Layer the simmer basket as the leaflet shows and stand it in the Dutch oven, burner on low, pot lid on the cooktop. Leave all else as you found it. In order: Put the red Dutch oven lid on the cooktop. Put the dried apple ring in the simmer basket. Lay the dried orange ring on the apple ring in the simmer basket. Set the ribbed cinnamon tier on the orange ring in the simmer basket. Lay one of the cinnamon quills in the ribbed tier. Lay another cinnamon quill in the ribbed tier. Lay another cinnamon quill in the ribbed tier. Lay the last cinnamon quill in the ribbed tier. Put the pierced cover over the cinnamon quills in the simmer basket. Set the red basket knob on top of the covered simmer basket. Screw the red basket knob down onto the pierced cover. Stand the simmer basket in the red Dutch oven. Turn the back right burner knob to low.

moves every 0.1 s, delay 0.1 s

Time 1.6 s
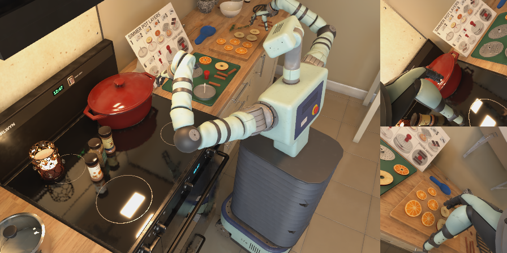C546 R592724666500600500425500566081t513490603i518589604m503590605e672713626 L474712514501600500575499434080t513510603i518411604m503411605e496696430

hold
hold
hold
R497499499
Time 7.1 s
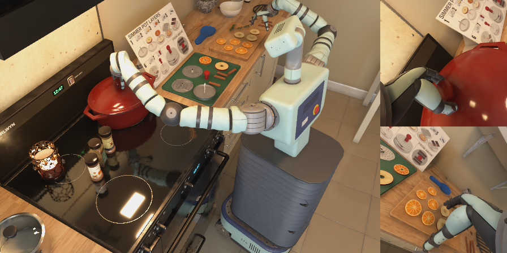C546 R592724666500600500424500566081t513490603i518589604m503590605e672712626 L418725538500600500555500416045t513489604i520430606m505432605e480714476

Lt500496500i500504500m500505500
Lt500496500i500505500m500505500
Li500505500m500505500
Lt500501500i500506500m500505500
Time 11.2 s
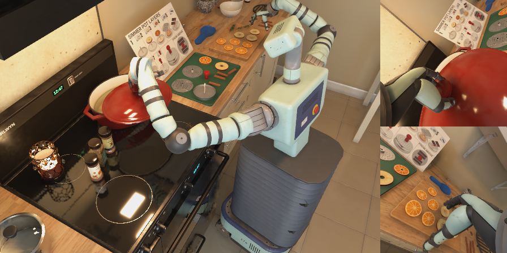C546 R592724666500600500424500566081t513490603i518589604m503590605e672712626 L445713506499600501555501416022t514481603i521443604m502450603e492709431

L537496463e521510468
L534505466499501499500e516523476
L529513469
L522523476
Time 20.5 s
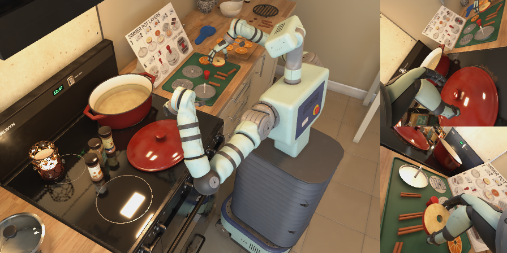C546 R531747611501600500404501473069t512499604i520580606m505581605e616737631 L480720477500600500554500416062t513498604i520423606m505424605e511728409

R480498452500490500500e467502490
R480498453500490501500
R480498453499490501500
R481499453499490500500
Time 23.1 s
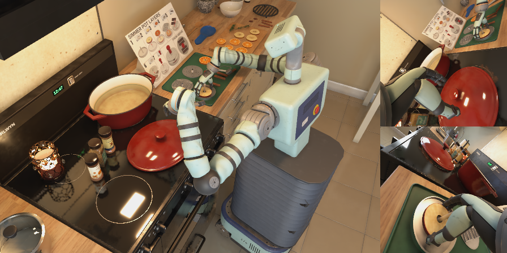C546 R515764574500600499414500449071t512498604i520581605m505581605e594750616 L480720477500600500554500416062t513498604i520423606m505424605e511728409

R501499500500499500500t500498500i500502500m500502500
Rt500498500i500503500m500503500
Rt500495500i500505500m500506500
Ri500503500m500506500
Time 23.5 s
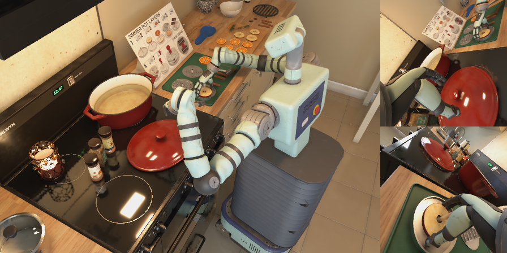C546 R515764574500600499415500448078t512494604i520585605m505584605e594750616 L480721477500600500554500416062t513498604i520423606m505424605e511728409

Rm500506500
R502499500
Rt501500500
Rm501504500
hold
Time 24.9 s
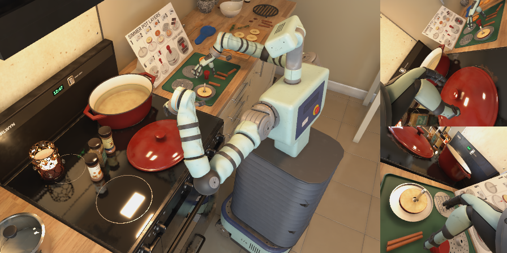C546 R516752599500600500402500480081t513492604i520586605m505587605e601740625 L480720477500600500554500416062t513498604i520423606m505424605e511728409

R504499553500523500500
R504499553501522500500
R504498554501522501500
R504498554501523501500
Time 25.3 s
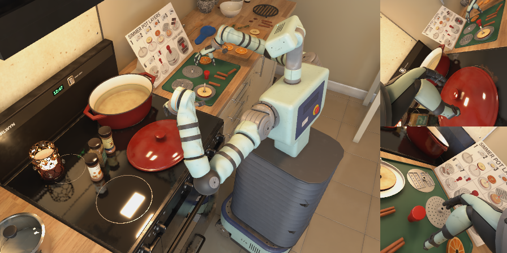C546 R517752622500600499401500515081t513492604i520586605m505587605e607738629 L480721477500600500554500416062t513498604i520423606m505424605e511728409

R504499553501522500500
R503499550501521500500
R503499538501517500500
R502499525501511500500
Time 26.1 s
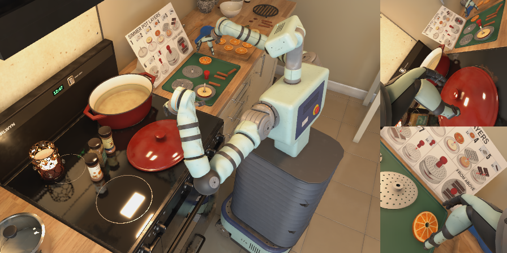C546 R518752647500600500412500548081t513492604i520586605m505587605e608734630 L480721477500600500554500416062t513498604i520423606m505424605e511728409

R501499500500501501500
hold
R502499499500500500500
hold
hold
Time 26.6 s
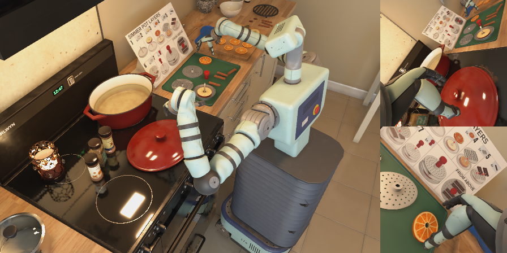C546 R518752646500600500412500548081t513492604i520586605m505587605e608734630 L480721477500600500554500416062t513498604i520423606m505424605e511728409

R501498500
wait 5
R502505500
R502513500
R503522500
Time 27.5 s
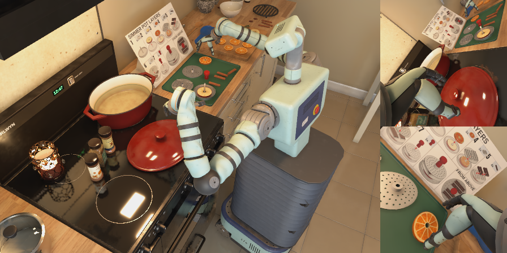C546 R518754646500600500412500548081t513492604i520586605m505587605e608736630 L480721477500600500554500416062t513498604i520423606m505424605e511728409

R503527499t500505501i500499500m500497500
R502522499t500507501i500496500m500495500
R502515500t500506500i500497500
R502507500t500504500i500500499m500495500
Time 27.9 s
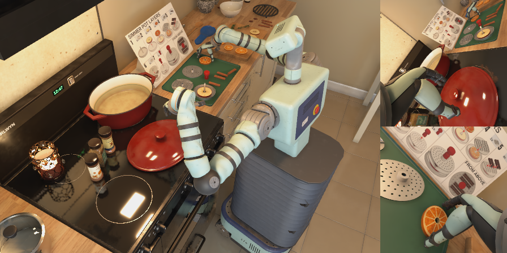C546 R518765646500600500412500548073t513497605i520581607m505584605e610741628 L480720477500600500554500416062t513498604i520423606m505424605e511728409

Rt500503500i500503499m500495500
Rt500499500i500507498
Rm501495500
Rm501495500
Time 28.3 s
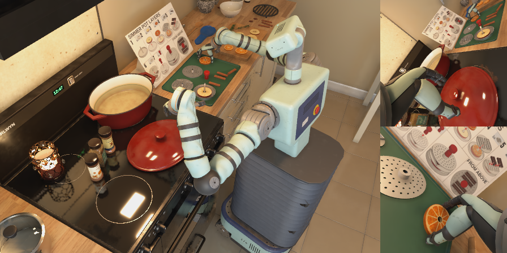C546 R518766646499600501412499548071t513498605i520582606m505582605e611741628 L480721477500600500554500416062t513498604i520423606m505424605e511728409

Rm500494501
R502499500
R502492500
R502482499m500495500
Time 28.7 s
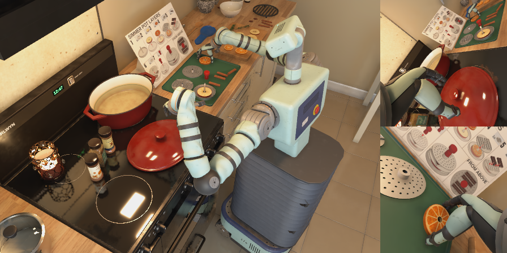C546 R518765646499600500412499548072t513498605i520585606m505579605e610741629 L480721477500600500554500416062t513498604i520423606m505424605e511728409

R501468495500499500500t500502500m500501499
R501458488500496500500t500508501i500499500m500499499
R500462474499491499500t500512501i500497501m500497500e492487501
R500473461499487499500t500511501i500497501m500494500
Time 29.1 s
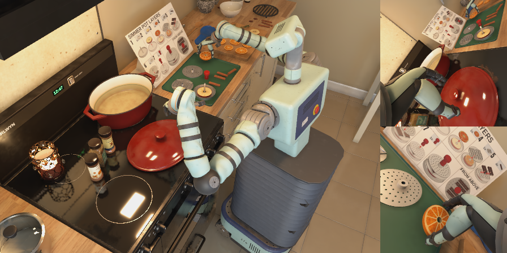C546 R518751642500600500410500544069t513500605i520583606m505579605e608734630 L480720477500600500554500416062t513498604i520423606m505424605e511728409

R499485454500485500500i500498500m500493500
R498494451500484500500m500492500
R499499449499483500500t499507500
R499500448499482500500t499508500m500491500
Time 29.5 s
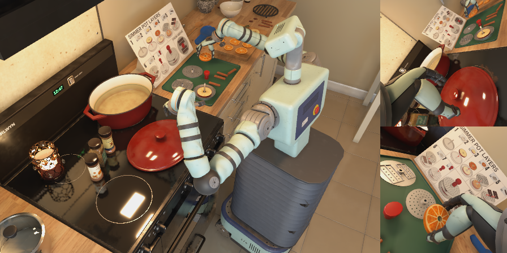C546 R517746622500600501403500522065t514502605i519580607m505579605e605734629 L480721477500600500554500416062t513498604i520423606m505424605e511728409

R499499448499482500500
R498499449499483500500
R498500449500483500500
R499499449500483500500e481507488
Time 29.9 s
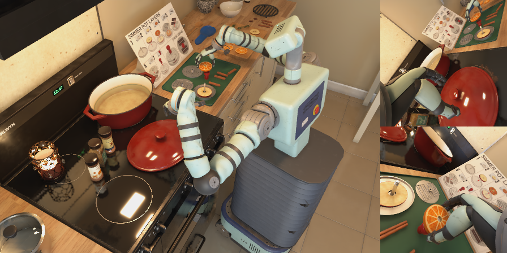C546 R516747599500600500400500496065t513502605i519580606m505579605e599736626 L480721477500600500554500416062t513498604i520423606m505424605e511728409

R499499450499483500500
R499499454499484500500
R500499464499488500500t499509500i500499500
R501499477499492500500
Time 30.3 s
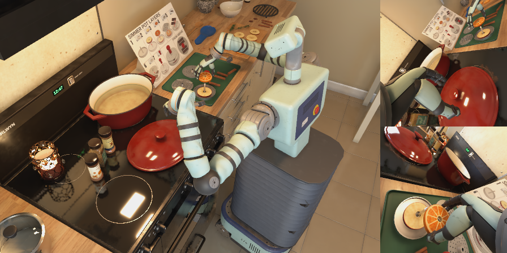C546 R515747578500600501404501472065t513502605i519580606m505579605e591737621 L480721477500600500554500416062t513498604i520423606m505424605e511728409

R501498489
hold
hold
hold
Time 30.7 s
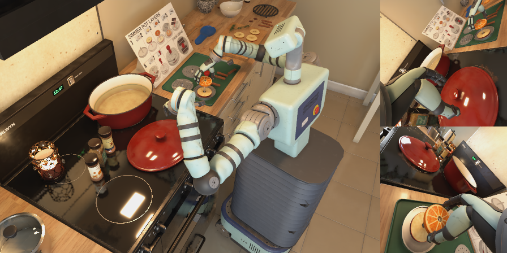C546 R515747574500600500405500467065t513502605i519580606m505579605e590737620 L480720477500600500554500416062t513498604i520423606m505424605e511728409

hold
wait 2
R501502500
R501507500
R501512500
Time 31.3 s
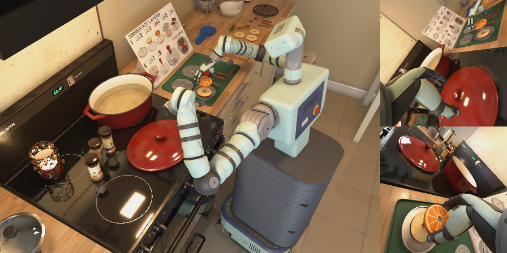C546 R515748574500600500405500467065t513502605i519580606m505579605e590738619 L480721477500600500554500416062t513498604i520423606m505424605e511728409

R501516500
R501521500
R501525500e506523493
R502521500
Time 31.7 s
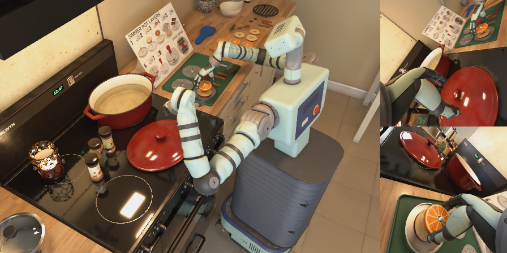C546 R515757574501600500405500467065t513502605i519580606m505579605e593746618 L480721477500600500554500416062t513498604i520423606m505424605e511728409

R502514500t500507500m500493499
R501506500t500502500m500498500
Rt500499500i500501500m500501500
Rt500499500i500502500m500502500
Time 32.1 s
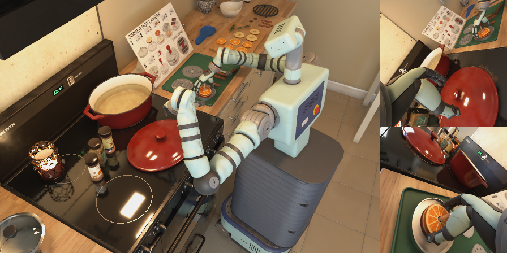C546 R515762574500600500405500467067t513500604i519580606m505580605e594749617 L480721477500600500554500416062t513498604i520423606m505424605e511728409

Rt500499500i500503500m500502500
Rt500498500i500503500m500502500
Rt500496500m500503500
Rm500503500
Rt500496500
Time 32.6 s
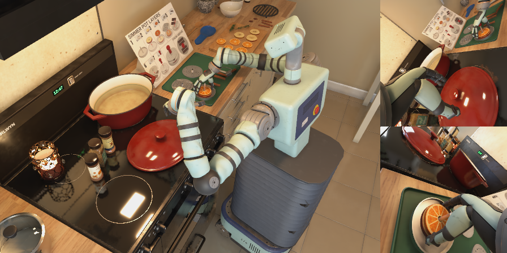C546 R515763574500600500405500467076t513495604i519583606m505584605e594749617 L480721477500600500554500416062t513498604i520423606m505424605e511728409

hold
hold
Ri500502499
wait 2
R502490500
R502480500
R501466500
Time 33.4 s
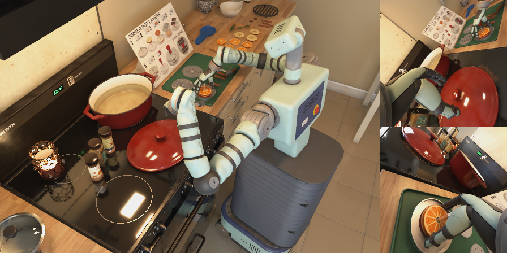C546 R515759574500600500405500467076t513494604i519581607m505584605e593746618 L480721477500600500554500416062t513498604i520423606m505424605e511728409

R499457501500501501500t500503500m500497500
R490463507500508502500t500509500i501498499m500491500
R478478513500517502500t500512500i501494499m500488500e485484495
R467496518500524503500t500511500m500488500e484496489
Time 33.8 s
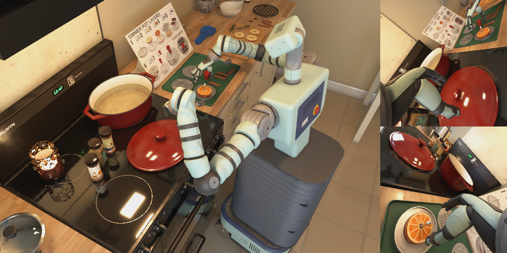C546 R510744577499600500402499480063t513502605i520578607m505576605e587735618 L480720477500600500554500416062t513498604i520423606m505424605e511728409

R461510521500528505500t500511500i500498498m500488500e484502485
R460515522501530505500t500511500i500495499m500488500e483504483
R463515521501528505500t500511500i500491499m501488500
R471511517501522505500t500510500i500490500m501495500
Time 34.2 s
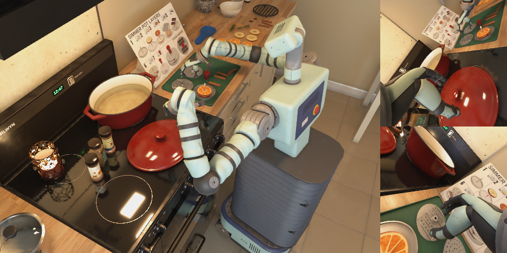C546 R492750586493600502403493522039t513515605i520570606m505562605e580735611 L480721477500600500554500416062t513498604i520423606m505424605e511728409

R482507511501515504500t500503500i500489500m500496500
R492503505t500503500i500495500
R499501501501502501500i500494500
Rt500503499i500498499m500498499
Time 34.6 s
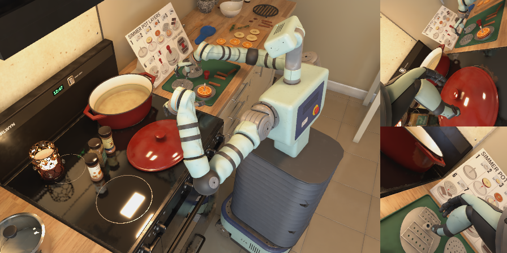C546 R486752589491600504407490535027t513520605i520561606m505558605e577735608 L480721477500600500554500416062t513498604i520423606m505424605e511728409

R502499500t500507498i500496499m500496499
Rt500501500i500498500m501500500
Rm500501501
Rt500497501
hold
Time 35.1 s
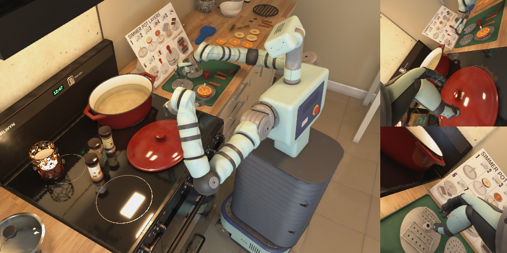C546 R486752589491599504407490535023t513522604i520558605m505557606e577735608 L480721477500600500554500416062t513498604i520423606m505424605e511728409

hold
R502504500
R502510500499500500500
R502517500
R502522501t500503500i500497500m500497500
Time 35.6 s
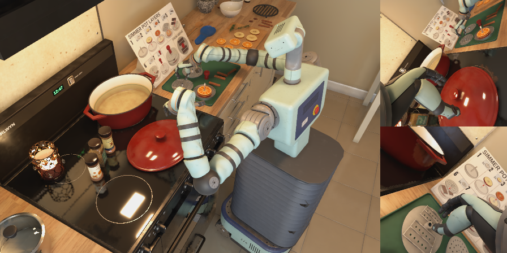C546 R486756589491600503407490535024t513521605i520558605m505557606e578738608 L480721477500600500554500416062t513498604i520423606m505424605e511728409

R502519500500499500500t500506500i500495500m500494500
R502512500i500495500
R502505500t500505500i500495500m500494500
Rt500499500i500495500m500494500
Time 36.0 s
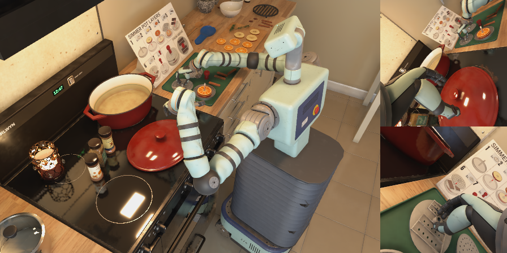C546 R487764589491600503407490534015t513525605i520553605m505552606e579741608 L480721477500600500554500416062t513498604i520423606m505424605e511728409

Rt500499500i500495500m500499500
Rt500502500i500499500m500498499
Rt501508498i499498499m500497498
Rt501512497i499497498m500495498
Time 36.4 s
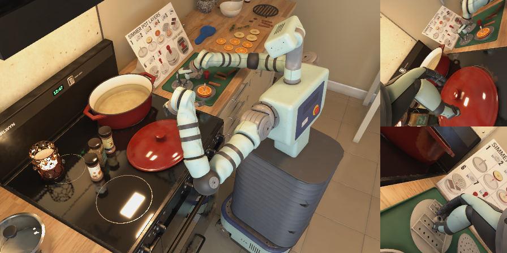C546 R486764589491600503407490534012t512526605i520550606m505551606e579741608 L480721477500600500554500416062t513498604i520423606m505424605e511728409

hold
Rt501509498
R501497500
R501490500
R502479500
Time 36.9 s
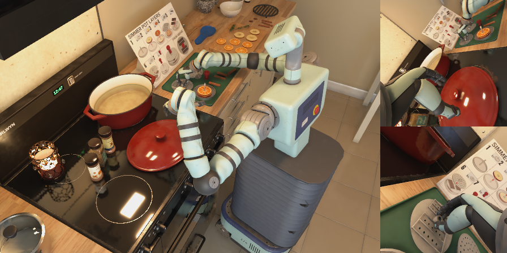C546 R486762589491600503407490534011t512527605i520550605m506551606e579741608 L480721477500600500554500416062t513498604i520423606m505424605e511728409

R506463498500496500500
R510453496500489500500
R518460492500478500500
R525474488500469500500
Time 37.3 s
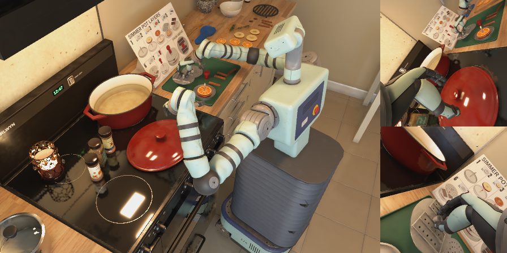C546 R490746587491600502402490517011t512527605i520550605m506551606e580734612 L480721477500600500554500416062t513498604i520423606m505424605e511728409

R528487487499465500500
R528494486499464500500
R528499486499464500500
R527501486500464500500
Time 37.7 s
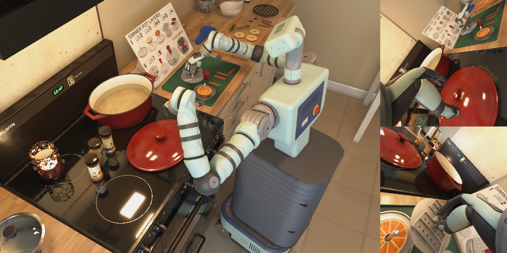C546 R502743581491600496407490465011t512527605i520550605m506551606e587737617 L480720477500600500554500416062t513498604i520423606m505424605e511728409

R527502485500464500500
R527502486499465500500
R522502489499471500500e500506497
R516501492500479500500
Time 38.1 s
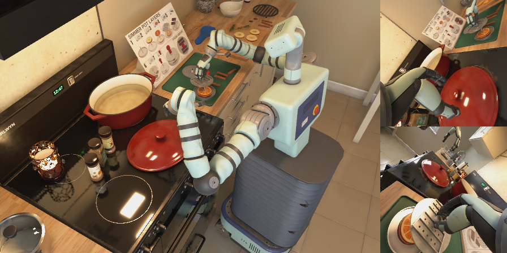C546 R513745575493599492435490425011t512527605i520550605m506551606e589739618 L480721477500600500554500416062t513498604i520423606m505424605e511728409

R509500496500489499500
hold
R502499500
hold
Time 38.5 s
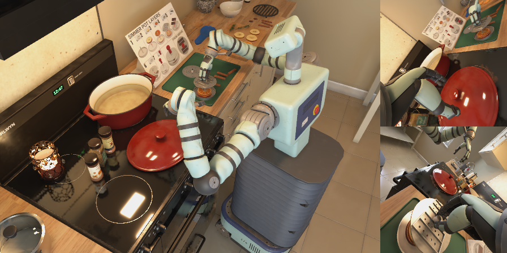C546 R515745574494600492443490419011t512527605i520550605m506551606e589739618 L480721477500600500554500416062t513498604i520423606m505424605e511728409

hold
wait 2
R502501500502500503500
R503503500503500506500
R503504500503500505500
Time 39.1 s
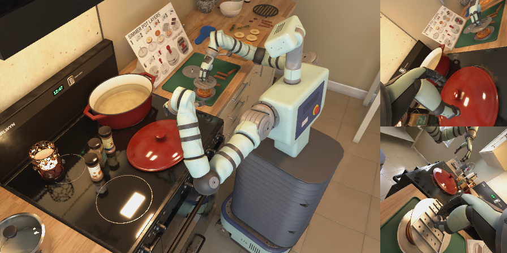C546 R515746574490599494443490418011t512527605i520550605m506551606e590741618 L480721477500600500554500416062t513498604i520423606m505424605e511728409

R502506500
R502509499
R501510499
R501509500
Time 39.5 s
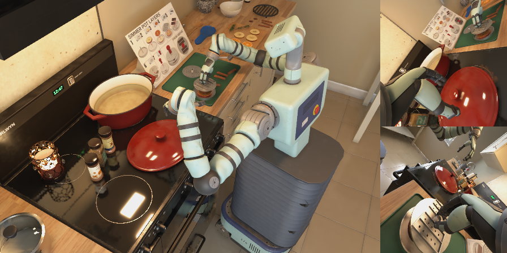C546 R515751574489599496443490418011t512527605i520550605m506551606e591745617 L480721477500600500554500416062t513498604i520423606m505424605e511728409

R502508500
Rt502509497m499494497
hold
hold
